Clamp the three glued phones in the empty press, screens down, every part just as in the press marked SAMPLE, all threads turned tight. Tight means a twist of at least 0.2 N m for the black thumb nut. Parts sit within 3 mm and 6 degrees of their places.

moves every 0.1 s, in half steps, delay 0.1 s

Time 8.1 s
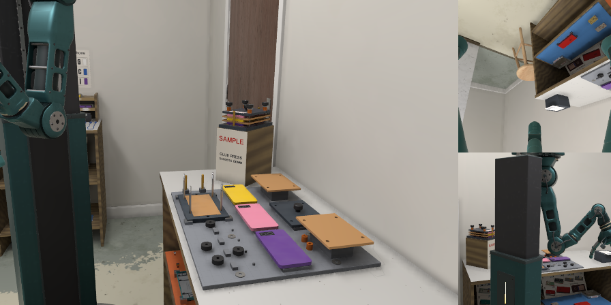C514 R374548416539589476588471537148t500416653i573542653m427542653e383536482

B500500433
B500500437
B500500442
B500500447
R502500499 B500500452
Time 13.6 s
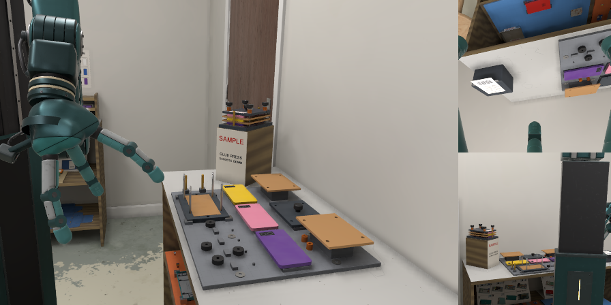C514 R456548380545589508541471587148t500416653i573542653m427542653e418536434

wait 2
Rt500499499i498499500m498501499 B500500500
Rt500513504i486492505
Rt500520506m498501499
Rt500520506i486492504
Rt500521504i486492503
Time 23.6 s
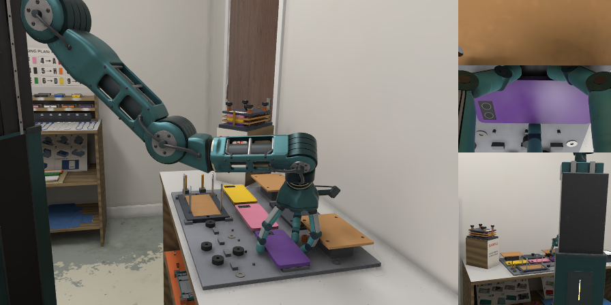C514 R541596440500600501474501404070t500474652i522513653m431540654e472537436

Rt500500501m509495503
Rt500501501i501500499m509495502
Rm509495502
Rt500502500
hold
Rt500503499i499499500
Ri498499500
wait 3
R500494500
R500474500
R500450500
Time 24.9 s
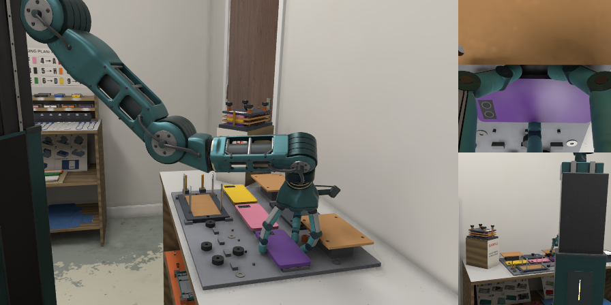C514 R541596440500600501474501404068t500475653i522513653m435538655e472537436

R498424501
R491408509
R477414529
R460434551
R445464567
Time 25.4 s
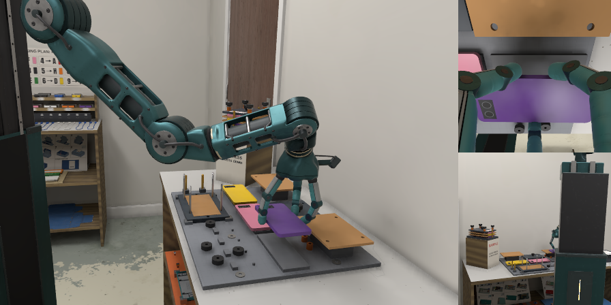C514 R539577443501600501474501404068t500475653i522513653m435538655e472537437

R436486576
R434498580
R434500580
R436500579
R436500579
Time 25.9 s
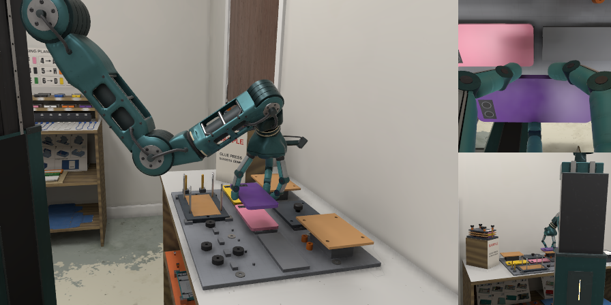C514 R523573462501600500474501404068t500475653i522513653m435538655e461547447

R436498579
R436498579
R436500579
R436500579
R435498577
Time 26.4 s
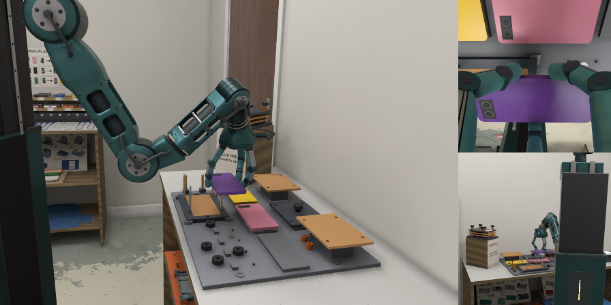C514 R507573483501600500474500404068t500475653i522513653m435538655e449554456

R440498573
R452502557
R467506539
R482504520
R495500506
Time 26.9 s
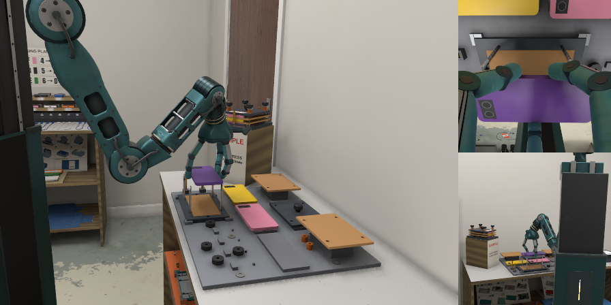C514 R493573500500600500474500404068t500475653i522513653m435538655e441557462

hold
hold
R502508499
R503516500500498500500
R501526502
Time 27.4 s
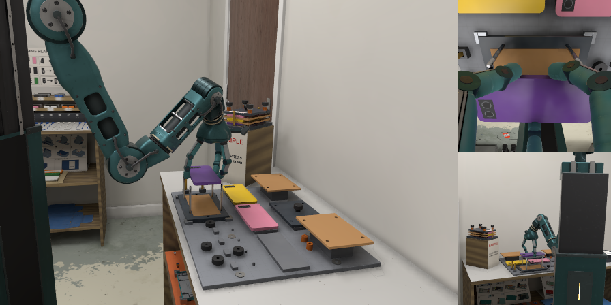C514 R492574501500600501474501404068t500475653i522513653m435538655e440557462

R500530500
R499544498
R499558498
R500560500
R500554500
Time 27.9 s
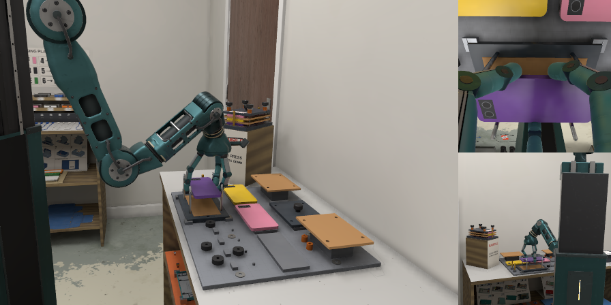C514 R493584501500600501474501403068t500475653i522513653m435538655e435559460

R500540500
R500528500
R500512500
hold
hold
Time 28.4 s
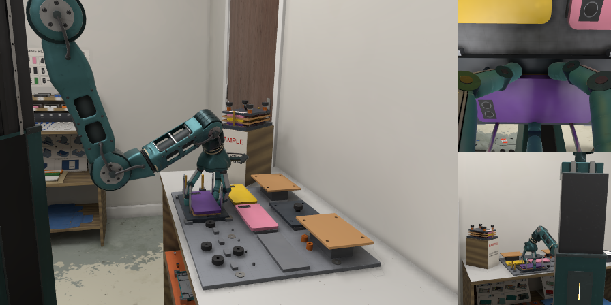C514 R493594501500600501475501403068t500475653i522513653m435538655e432560458

Rt500500499i499500500m506496502
Rt500500499m502499501
R500498500t500499500i501500500m499500500
R500494500i501501500m499501500
R505476504500498500500t500498500i502501500m499501500
R517458510500496500500t500497500i503502500
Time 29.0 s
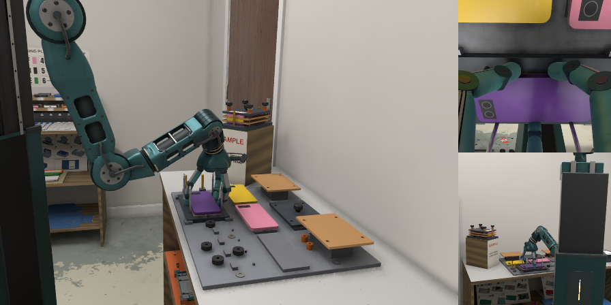C514 R493594501500600501474501403070t500473653i523513653m433538655e432560458

R545458524500490500500t500493500i507504500m499501500
R573468539498484501500t500483500i516509500m497502499
R588476547498484501500t500474500i523514500m496502499
R594480551t500472499i524514499m496502498
R592480549502506499500t500475499i522513499
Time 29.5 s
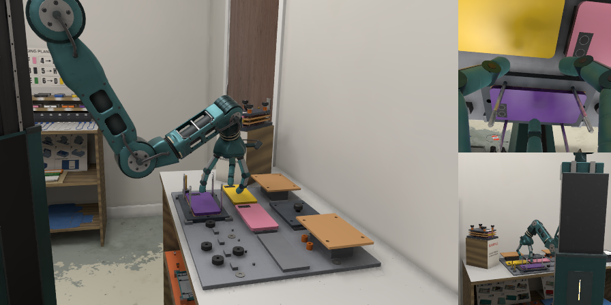C514 R506585508500600500484500401095t500456653i537522653m430540654e448553466

R588480547500518497500t500481500i519511500m498501499
R578484543500528497500t500482500i517510500
R566486536502534499500t500484500i515509500
R557488531502538499500
R552490527500538497500t500495500
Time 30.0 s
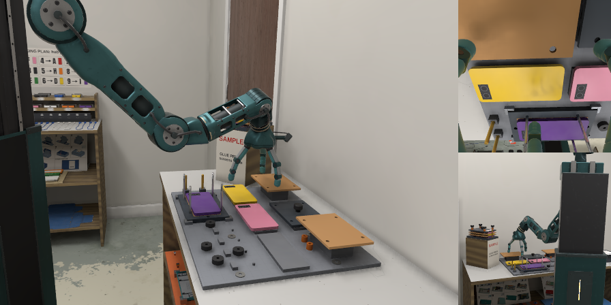C514 R528580520499600500468499405145t500421653i569540653m427542653e465539475

R549492526500538497500
R548492525500536497500
R541498522500532497500
R533506518500526497500
R517506510
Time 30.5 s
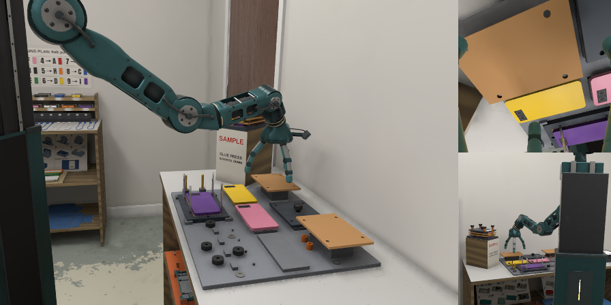C514 R541578526500600500439500421148t500416653i573542653m427542653e472528482

R505502504500504500500
R500500500
hold
R499502498t500503500i497498500m502499500
R500514500t500505500i495497500m504498500
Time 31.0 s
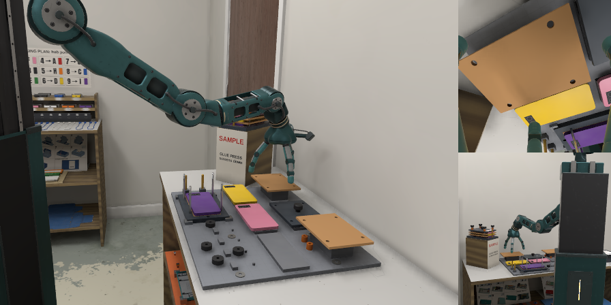C514 R543579528500600500434500425148t500416653i573542653m427542653e474526483

R500528500502502499500m504498500
R500534500i499499501m502499501
R499534498t500505501i494497502m507496502
R500526500t500499500i499500500m501500500
R500520500t500502501i494497501m505497501
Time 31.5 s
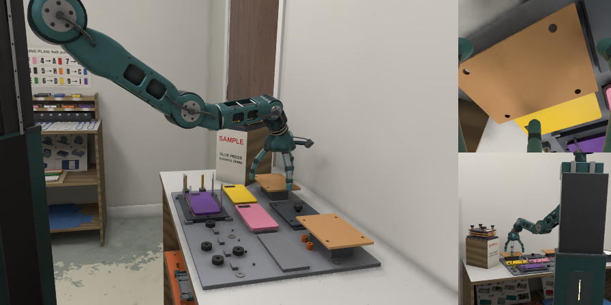C514 R543586528500600501434501425140t500422653i568539654m432539654e473527483

R500512500t500498499i503502498m497502498
hold
hold
hold
Rt500504500i498499500m502499500
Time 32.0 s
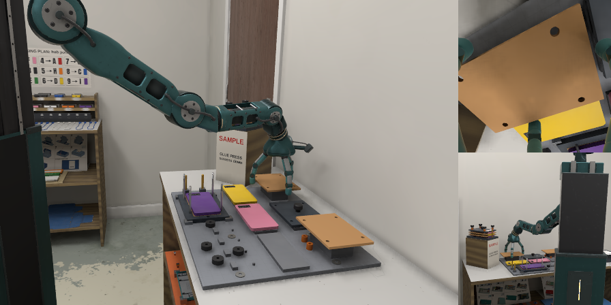C514 R543589528500600501434501425141t500421652i568539652m432539652e473527483

Rt500510500i493496500m508496500
Rt500513500i489494500m511494500
Ri490494500m510494500
Rt500499501i499499501m502499501
Rt500500502i495497502m508495503
Rt500505502i489494503m514492503
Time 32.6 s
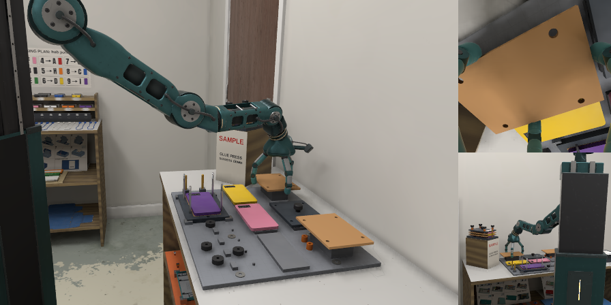C514 R543589528500600501434501425126t500430652i562536652m437536652e473527483

Rt500508502i487493502m515491502
R500496500t500509501i489494501m513492501
R500476500m512492501
R496450498i491494501m512492501
R479430488i491494501m512492501
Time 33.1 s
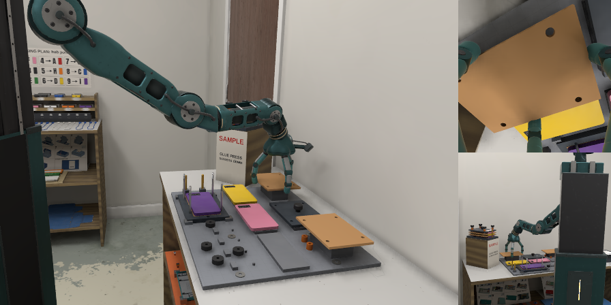C514 R543587528500600501434501425123t500428653i559534654m440535653e473527483

R457426474i491494501m512491501
R435448461i492494501m511491501
R419474450i492494501m511491501
R410494444i492494501m511490501
R408500445i492493501m511490501
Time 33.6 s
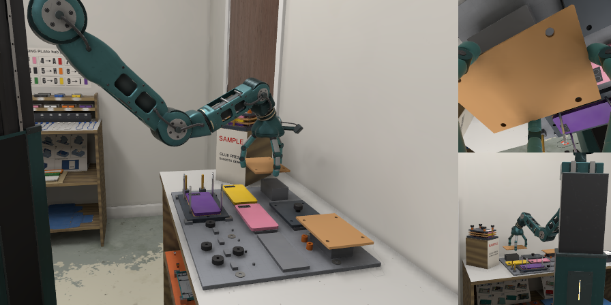C514 R530573520501600501434502425123t500429653i559534653m440535653e464539477

R408502445i492493501m511490501
R408502445i492493501m511490501
R407502444i492493501m511489501
R407502444i492493501m511489501
R410502447i492493501m510489501
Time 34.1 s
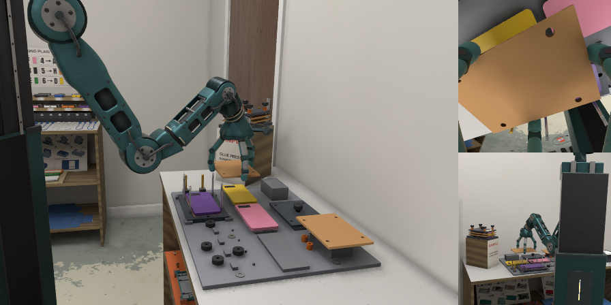C514 R506572506501600501434502425123t500429653i559534653m440535653e446554467

R415502451i493493501m510489501
R435508461i493493501m510488501
R456514473498498501500i493493501m510488502
R478512486t500509501i493493501m510488502
Ri493493501m510488502
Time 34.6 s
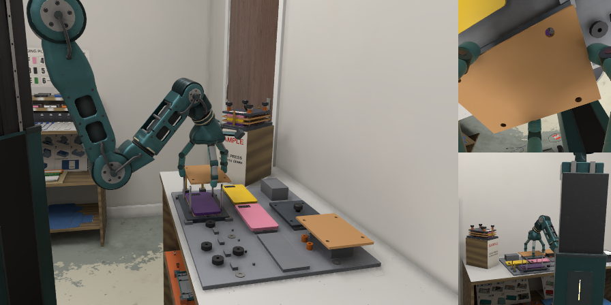C514 R487574495501600501434501425123t500429653i559534653m440535653e431560459

Ri494493501m510488501
Ri494493501m510488501
R500500500t499510501i494493501m510487501
R498508501498502501500i494493501m510487501
R498516501500504500500i494493501m510487501
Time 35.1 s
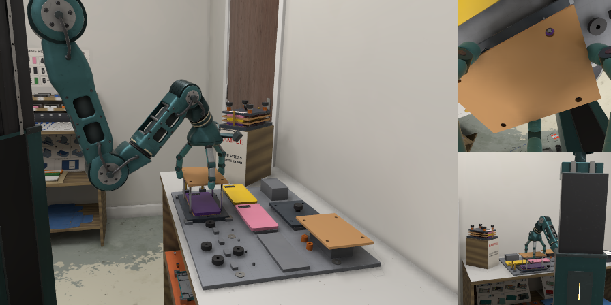C514 R486575494501600500434501425123t500429653i559534653m440535653e430561458

R498524501i495493501m510487501
R498530501i495493501m510487502
R500542500i495493501m510487502
R500554500i495492501m510487502
R499556498i495492501m510487502
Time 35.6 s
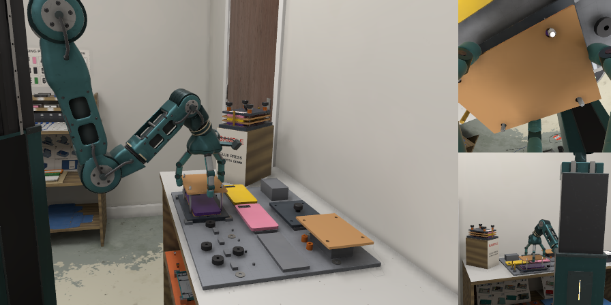C514 R486582495501600500433501426123t500429653i559534654m439535653e425562456

R497554500t499509501i498494500m508488501
R497542500t499505501i501495500m506489501
R497528500t499505501i502495500m505489501
R497514500t499505501i502495500m505490501
Rt499506501i503495501m505490501
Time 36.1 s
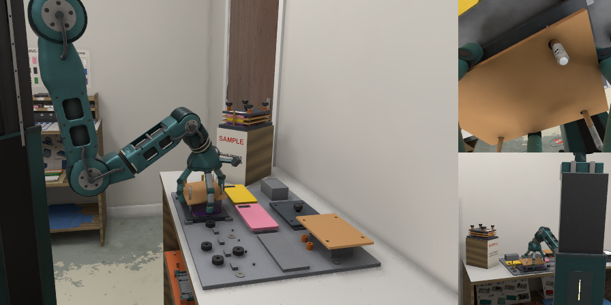C514 R486592495501600500432501426115t500430653i554531653m444533654e420562454

R497510500t499507502i503495501m504490501
Rt499507502i503495501m504490501
Rt499507501i504494501m504490501
R497504500t499507501i504494501m504490501
R497498500t499507501i504494501m504490501
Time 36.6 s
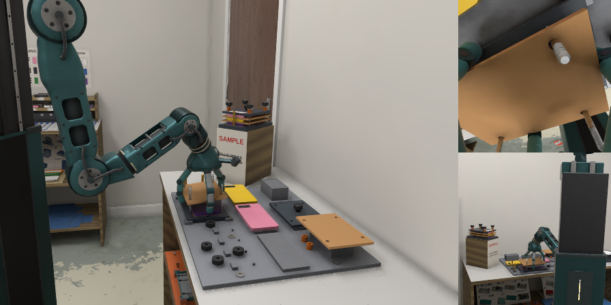C514 R486593495502600499432501426115t500429654i554531653m444533653e420562454

Rt499507501i504494501m504490501
Rt499507501i504494500m505490501
Rt499506501i504494500m505490501
Rt499506501i504494500m505490501
Rt499505501i502497501m504494501
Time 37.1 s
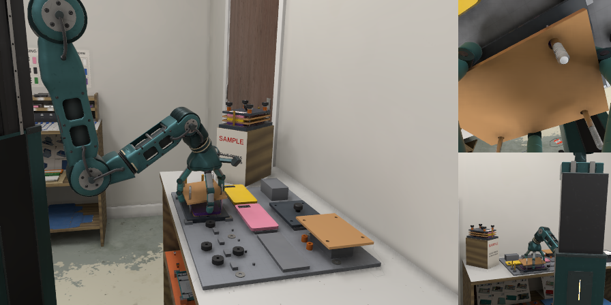C514 R486592495501600500432500426115t500430653i554531654m443533653e421562454

Rt500502500i501499500m501498500
Rt500499500m499500500
Rt500499500i501501500
Rt500498500i502501500m499501500
Rt500498500i503502500m498501500
Rt500496500i509505500m495503500
Rt500494500i514508499m492505500
Ri514508498m494504499
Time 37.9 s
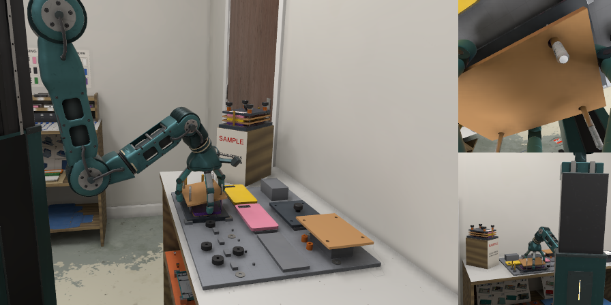C514 R486592495501600500433500426127t500423653i559534654m439535653e420562454

Rt500498499i506503499
Rt500501499i500500499
Rt500502500i498499500
Rt500502500
hold
R500500500t500501500
R500502500
R500506500
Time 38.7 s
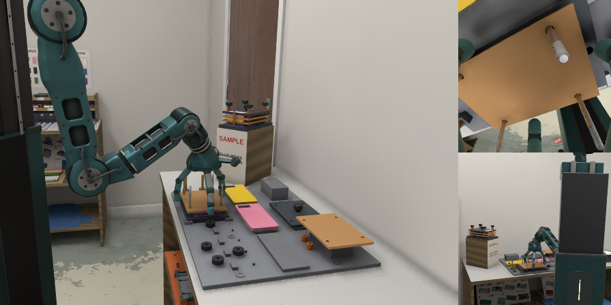C514 R486592495501600500433501426137t500423652i567538652m434538652e420562454

R500506500
R500504500
R500504500
hold
hold
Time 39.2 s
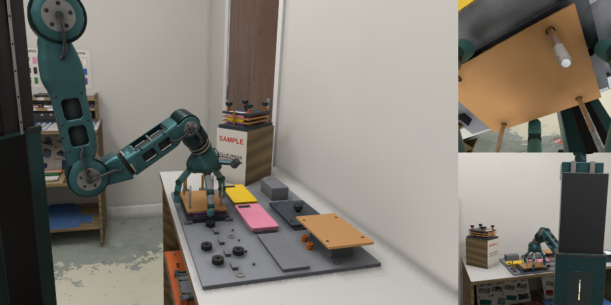C514 R486594495501600500433501426137t500423652i567538652m434538652e420563454

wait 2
R501496502
R508478504500494500500
R518462512500488500500
R538466522500478500500
R556480533498468501500
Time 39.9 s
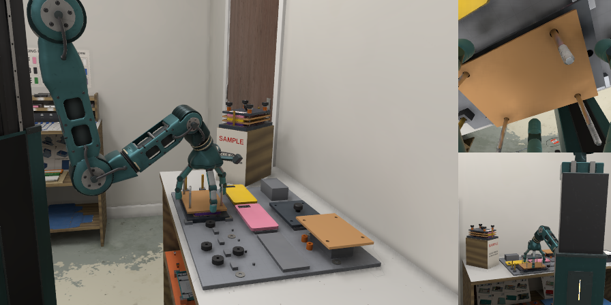C514 R487590496501600500436501423137t500423652i567538652m434538652e423562455

R564490537498462501500
R565494539501462502500
R564496537501462502500
R564496540500462500500
R564496540502462499500
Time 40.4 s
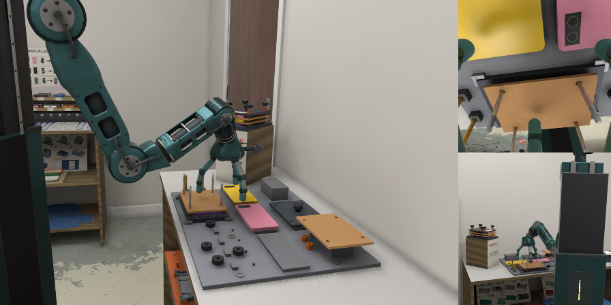C514 R503587505499600500464500407137t500423652i567538652m434538652e443556464

R564494545502466499500
R557492558502486499500
R544490572500506500500
R529496563500518500500
R516504545502520499500
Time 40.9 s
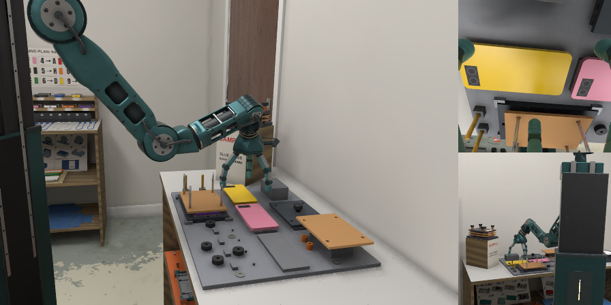C514 R519585519499600500482499402137t500423652i567538652m434538652e459544473

R505506524
hold
hold
hold
Rt500506500i494497500m497501500
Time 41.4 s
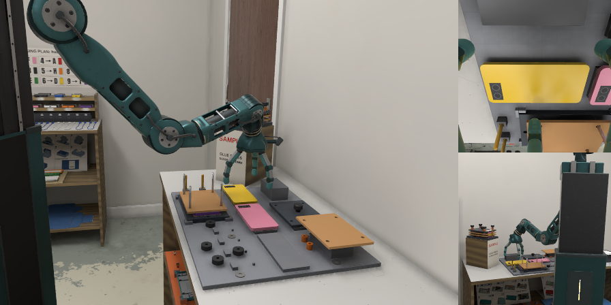C514 R521586525499600500474500403137t500423652i567538652m434538652e460542477

Rt500520504i486492503
Rt500520504i486492503
R500500500t500520503i486492502m497502500
Rt500520501i486492501
Rt500520500i486492500m497502500
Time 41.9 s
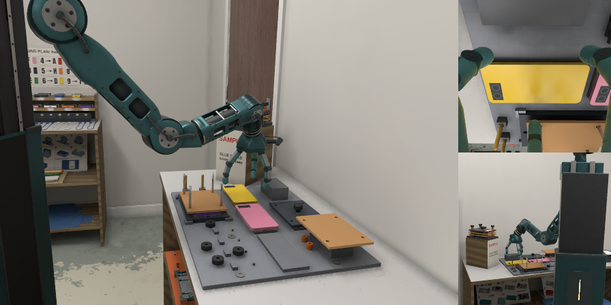C514 R521586525500600500474500403115t500444656i552530655m430540652e460542477

Rt500520498i486492499m496502499
Rt500515497i487492498
Rt500511497i488493498
Rt500506498i489494499
Ri490495499
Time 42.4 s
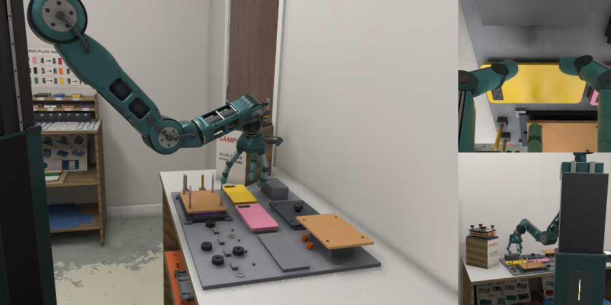C514 R521586525500600500474500403085t500472654i532519654m425543651e460542477

Ri493496499
hold
hold
hold
hold
R499522498499502498500
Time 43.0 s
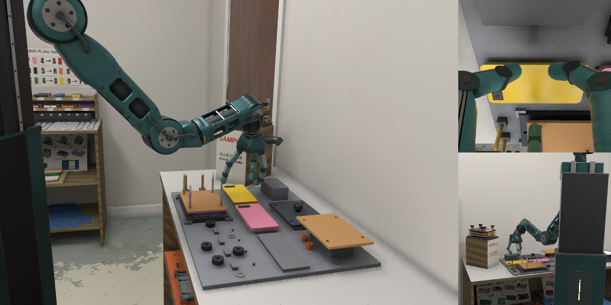C514 R521586525500600500474500403075t500474653i523513652m425543651e460542477

R499544498
R497548500
R497538500
R496526498
R493514497
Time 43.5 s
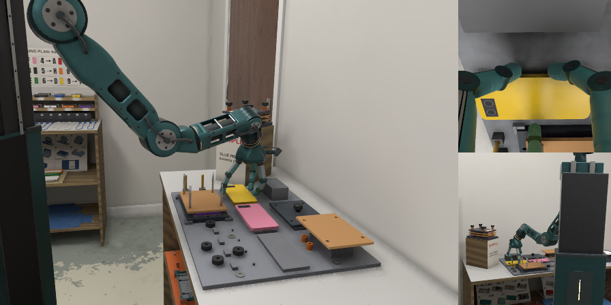C514 R520595525500600500473500404075t500474653i522513652m425543651e459544476

hold
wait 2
Ri499499500m503498501
Rm509495503
hold
Rm509495503
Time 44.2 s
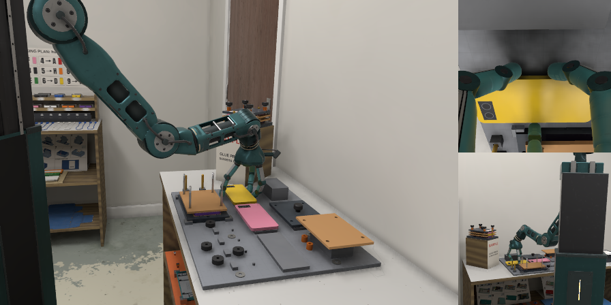C514 R520596525500600500473500404073t500474653i522513653m428541652e458544475

Rm509495503
Rm509495503
hold
Rt500501499
hold
Ri498499499
Rt500502499
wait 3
R500494500
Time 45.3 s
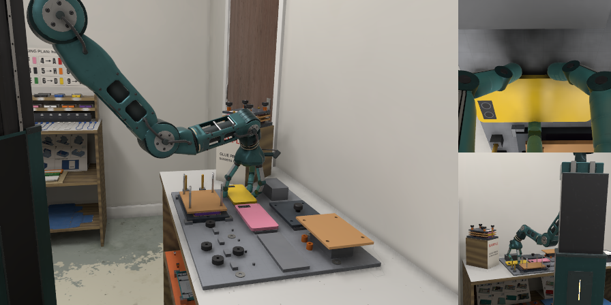C514 R520596525500600500473500404068t500475652i522513652m435538655e458544476

R500472500
R500448500
R498422497
R489408491
R468414473
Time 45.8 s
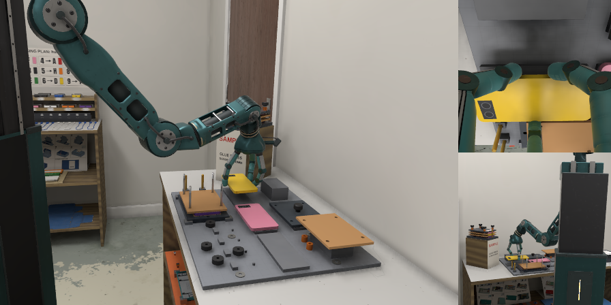C514 R519584524501600500473500404068t500475652i522513652m435538655e458544476

R447436454
R431466439
R424488432
R421498431
R426500435
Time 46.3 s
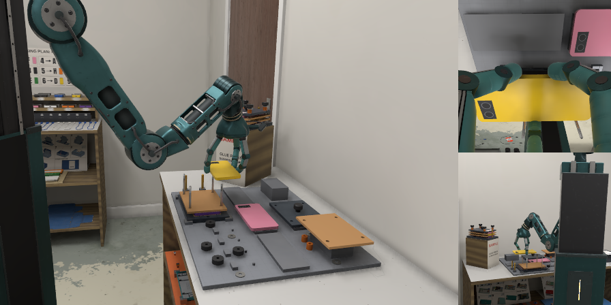C514 R504572511501600500473501404068t500475652i522513652m435538655e451550470

R440504447
R459508463
R477506482
hold
R499500498
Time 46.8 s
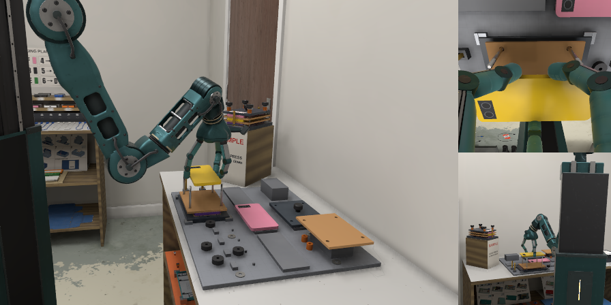C514 R492573501501600500473500404068t500475652i522513652m435538655e440557462

hold
R500500500
R502506499
R502514496
R502520496
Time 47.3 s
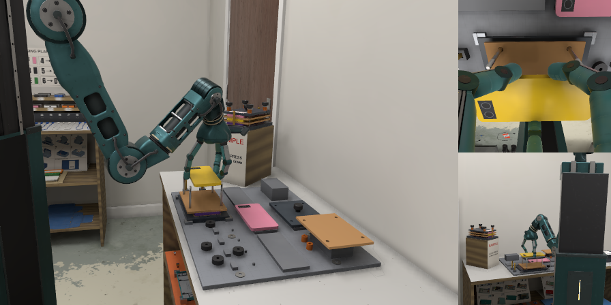C514 R492574501500600500473500404068t500475652i522513652m435538655e440557462

R502524499
R500536500
R499548498
R499550498
R500544500
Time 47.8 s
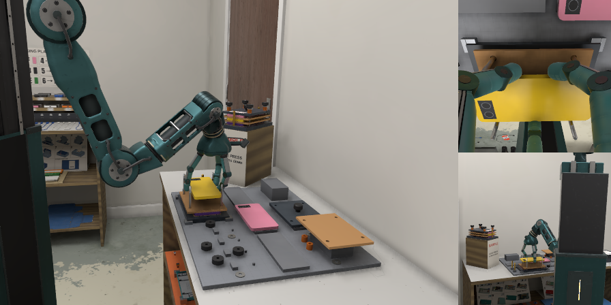C514 R493584500500600500473500404068t500475652i522513652m435538655e436559460

R500532500
R500522500
hold
R500502500
Rt500500501i499500500m506496502
hold
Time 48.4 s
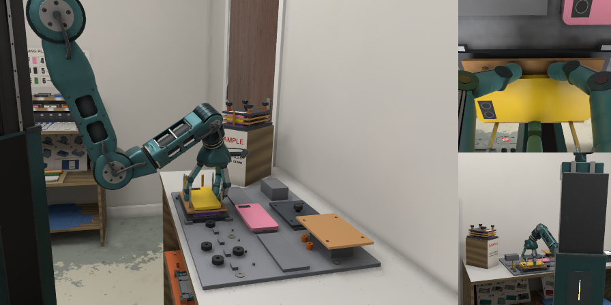C514 R493590500500600500473500404068t500475652i522513652m434538655e433560459

Rt500500501m505497501
Rt500500499m502499501
R500500500i500500499m499500500
R500498500t500499499i501501500m499501500
R500494500t500498500i502501500
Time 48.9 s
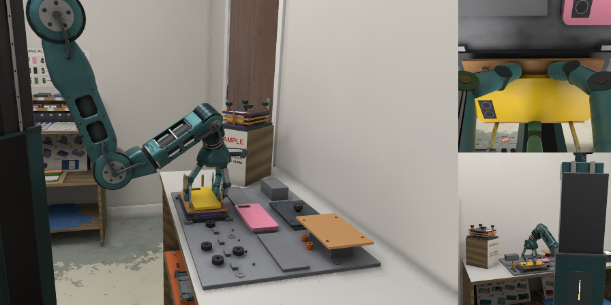C514 R493590500500600500473500404069t500474652i522513653m434538655e433560459

R505476496500502500500t500497500i503502500
R515460487500504500500t500492500i507504500m499501500
R539460469500508500500t500481500i516509500m497502499
R564468451500510500500t500472500i524514500m496502498
R577476439500512500500t500471500i526515500m496502498
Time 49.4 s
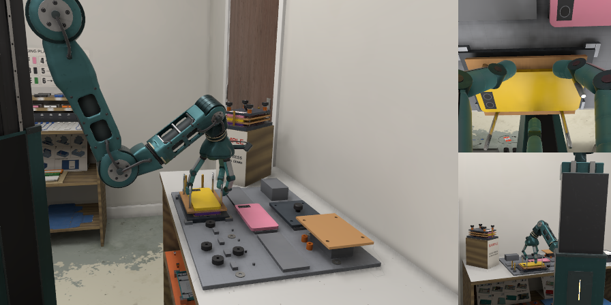C514 R496584497500600500470500405083t500465652i530517653m432539655e437558459

R582480436500514500500t500475500i523513500
R584482435500514500500t500480500i519511499m498501499
R584482435500514500500t500481500i517510500
R582482436499514498500t500488501i514508500m499501500
R582480436499514498500i509505500
